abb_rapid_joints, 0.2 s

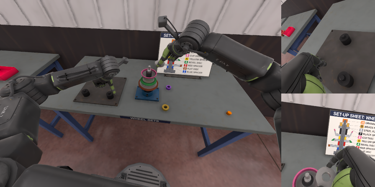R joints 91 26 -74 97 -122 77 -87, 573 -5 1065, 11 46 -88, 97 -23 0, 28, tips 16 17 124, 15 75 125, 7 45 63, -10 43 56, -22 42 51. L joints 76 47 -76 110 48 -115 113, 489 275 918, 0 0 -100, -48 -88 0, 71, tips 15 12 123, 15 -104 124, 6 -44 74, -10 -40 66, -21 -39 60. Torso joints 375. Base. Camera 101 14 1343, 66 11 -74, 17 -99 0
T_ROB_R: MoveAbsJ [91.4,26.2,-73.7,96.5,-122.1,77.5,-87.2], vmax, fine, tool0;
T_ROB_R: g_MoveTo 27.7;
T_ROB_R: Set_thumb [15.6,17.4,124.2];
T_ROB_R: Set_index [15.0,75.4,125.1];
T_ROB_R: Set_middle [6.7,44.8,63.0];
T_ROB_R: Set_ring [-10.0,43.3,55.6];
T_ROB_R: Set_little [-22.0,42.3,50.6];
T_ROB_L: MoveAbsJ [76.1,46.6,-75.9,109.8,48.3,-114.9,113.4], vmax, fine, tool0;
T_ROB_L: g_MoveTo 70.8;
T_ROB_L: Set_thumb [15.0,12.0,123.1];
T_ROB_L: Set_index [15.2,-103.6,124.4];
T_ROB_L: Set_middle [6.5,-44.0,74.0];
T_ROB_L: Set_ring [-9.9,-40.2,65.8];
T_ROB_L: Set_little [-21.4,-39.1,59.6];
Set_torso [375.4];
Set_base [0.0,0.0,0.0];

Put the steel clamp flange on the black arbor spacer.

T_ROB_R: MoveAbsJ [91.7,23.6,-74.2,94.3,-122.7,77.4,-86.8], vmax, fine, tool0;
T_ROB_R: g_MoveTo 12.4;
T_ROB_R: Set_thumb [16.1,32.6,121.9];
T_ROB_R: Set_index [16.5,60.0,122.3];
T_ROB_R: Set_middle [6.7,44.8,62.9];
T_ROB_R: Set_ring [-10.1,43.5,55.5];
T_ROB_R: Set_little [-21.6,42.3,50.5];
T_ROB_L: Set_thumb [15.4,11.8,123.6];
T_ROB_L: Set_index [15.8,-104.9,124.3];
T_ROB_L: Set_middle [6.5,-43.2,73.3];
T_ROB_L: Set_little [-21.2,-39.1,59.8];
Set_base [0.1,0.1,0.0];
